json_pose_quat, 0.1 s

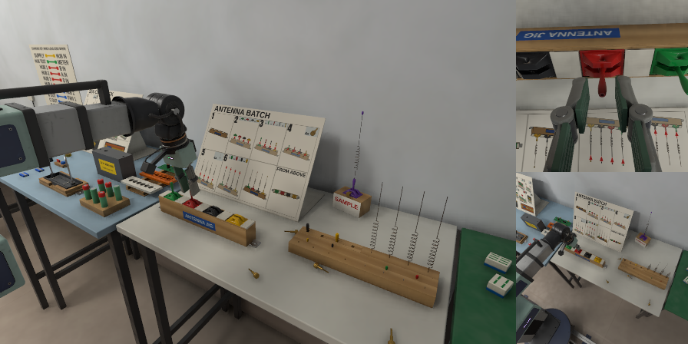R 96 625 106, 1 20 -98, -100 -1 -1, 24. Base. Camera 665 128 476, -52 75 -41, 83 56 -2
{"arm": {"position": [0.096, 0.625, 0.106], "rotation": [0.073, -0.708, 0.700, 0.067], "gripper": 0.024}, "base": [0.000, 0.000, 0.000]}

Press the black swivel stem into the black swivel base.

{"arm": {"position": [0.109, 0.629, 0.141], "rotation": [0.071, -0.680, 0.727, 0.064], "gripper": 0.032}}
